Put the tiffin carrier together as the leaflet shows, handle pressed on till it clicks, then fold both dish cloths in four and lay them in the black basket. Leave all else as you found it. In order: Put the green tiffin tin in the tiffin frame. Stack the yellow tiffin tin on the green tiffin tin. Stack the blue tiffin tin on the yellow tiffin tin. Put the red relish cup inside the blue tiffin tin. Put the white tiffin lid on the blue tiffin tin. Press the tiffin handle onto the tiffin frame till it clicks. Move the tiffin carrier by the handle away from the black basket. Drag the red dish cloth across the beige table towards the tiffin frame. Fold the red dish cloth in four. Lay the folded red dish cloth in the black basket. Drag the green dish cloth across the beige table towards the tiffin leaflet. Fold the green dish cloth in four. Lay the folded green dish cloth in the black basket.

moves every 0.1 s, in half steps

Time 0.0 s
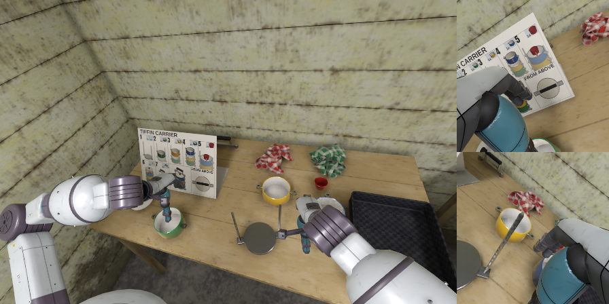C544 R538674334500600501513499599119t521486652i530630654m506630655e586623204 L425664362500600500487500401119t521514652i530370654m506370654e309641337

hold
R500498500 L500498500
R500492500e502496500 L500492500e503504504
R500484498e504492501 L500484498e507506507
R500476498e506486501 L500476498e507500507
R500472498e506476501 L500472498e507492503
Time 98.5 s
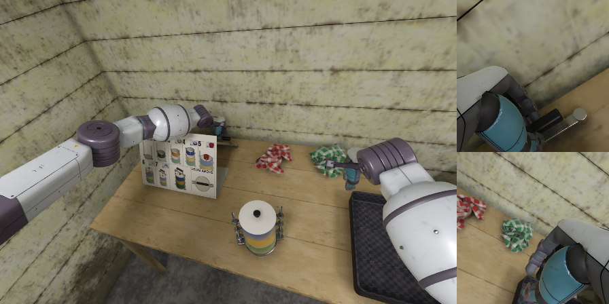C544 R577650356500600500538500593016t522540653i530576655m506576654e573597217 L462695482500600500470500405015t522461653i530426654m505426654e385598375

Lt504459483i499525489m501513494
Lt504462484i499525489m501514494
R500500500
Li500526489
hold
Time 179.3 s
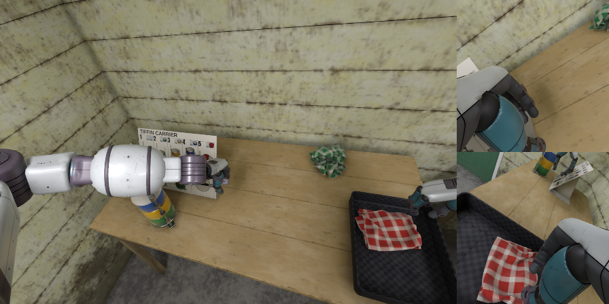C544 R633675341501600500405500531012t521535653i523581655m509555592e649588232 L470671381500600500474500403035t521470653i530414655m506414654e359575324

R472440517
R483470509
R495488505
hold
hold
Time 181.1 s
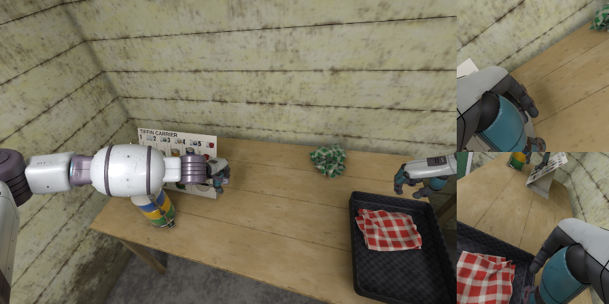C544 R625669356499600500413499549011t521535653i523581655m509554593e647587239 L470671381500600500474500403035t521470653i530414655m506414654e359575324

R469514584502538502500
R469510586504540499500
R471512586504540499500
R469514586504540499500e479500548
R469516586506538499500e476496551
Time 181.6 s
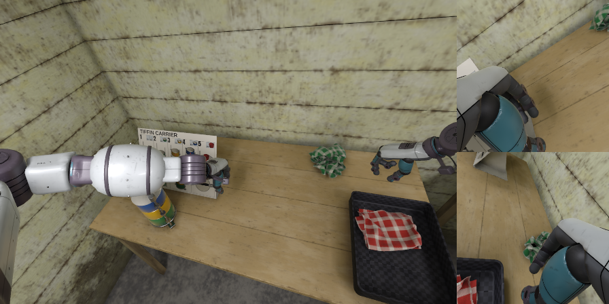C544 R618672378499600501435498576011t521535653i523581655m509554593e642590252 L470671381500600500474500403035t521470653i530414655m506414654e359575324

R469516586506538499500e474496553
R471518586504540501500e471498557
R469522584504540501500
R469520586504540499500
R470518588504540499500
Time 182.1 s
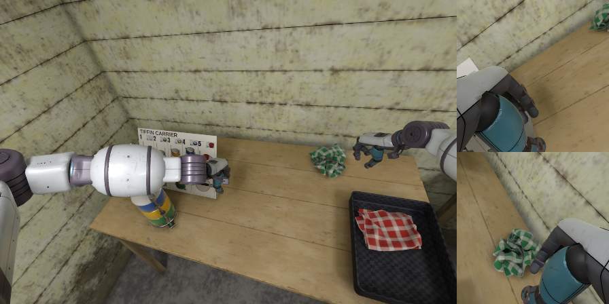C544 R611677401499600504465496594011t521535653i523581655m509554593e634589268 L470671381500600500474500403035t521470653i530414655m506414654e359575324

R469522586504540499500
R469524586504538499500e442492576
R471520584504538499500
R475516573504534497500
R481516556504526497500
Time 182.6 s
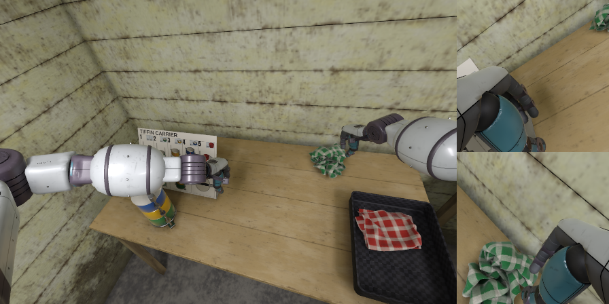C544 R603682422499600506498494600011t521535653i523581655m509554593e619589287 L469671381500600500474500403035t521470653i530414655m506414654e359575324

R489508534504514497500
R498502512502506498500
hold
hold
hold
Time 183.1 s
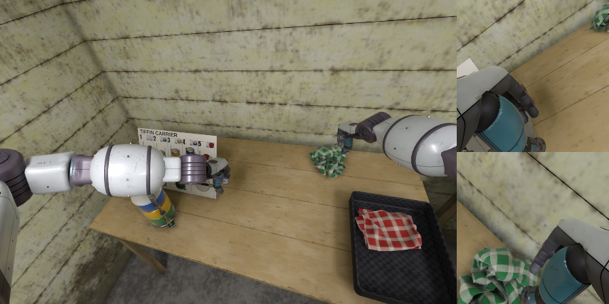C544 R602683426501600507504493600011t521535653i523581655m509554593e616590291 L470671381500600500474500403035t521470653i530414655m506414654e359575324

hold
hold
R500502500
hold
hold
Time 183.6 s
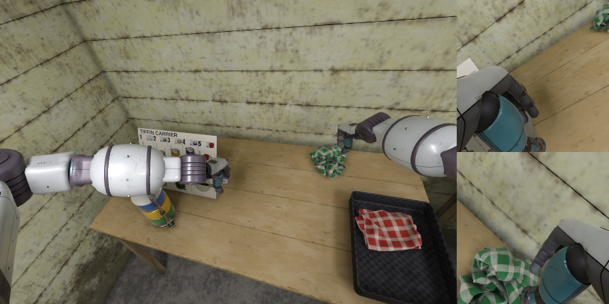C544 R602683426501600507504493600011t521535653i523581655m509554593e615590291 L470671381500600500474500403035t521470653i530414655m506414654e359575324

hold
R479502509498510500500t500498500i500501500
R458502517494520499500t500495500i499505500
R435502527492530499500t500492500i499508500e449486547
R426500532491536497500t500490500i498511500e434488555
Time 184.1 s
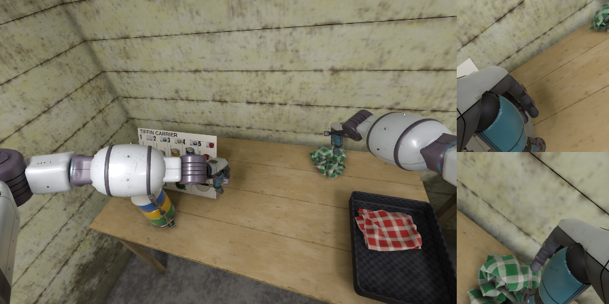C544 R593684430501600503520497598020t521530653i522587655m509554593e610589296 L470671381500600500474500403035t521470653i530414655m506414654e359575324

R420502533491538495500t501489500i499511500e422496557
R420504533491538495500t500492500e412502557
R424512531491538497500e402510557
R432522527491538497500
R451542520493532497500
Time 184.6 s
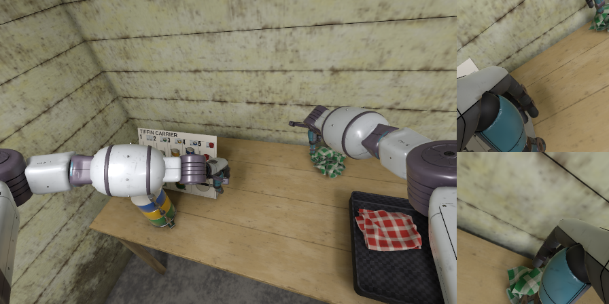C544 R574687438502600494551504586034t521520653i522596655m509554593e587591311 L470671381500600500474500403035t521470653i530414655m506414654e359575324

R469560511495524497500
R490562504495516497500
R498546502498510498500
R500524502500506498500
hold
